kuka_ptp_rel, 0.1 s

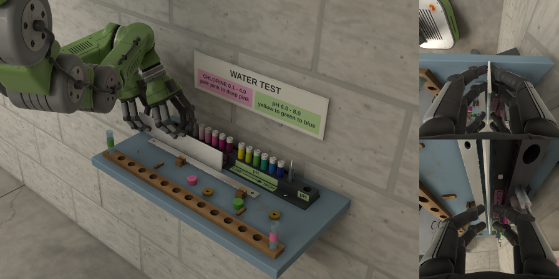R joints -30 36 12 45 101 133 157, 576 -55 69, 5 -53 -85, 100 1 5, 12, tips 19 -14 147, 18 14 147, -18 14 147, -18 -14 147. L joints -2 17 24 56 163 116 -35, 576 87 25, 0 -37 -93, 100 0 0, 0, tips 18 6 146, 18 -8 146, -18 -7 146, -18 6 146. Torso joints 791. Base. Camera -230 -861 770, 63 56 -54, 66 -75 1

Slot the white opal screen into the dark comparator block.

; hold
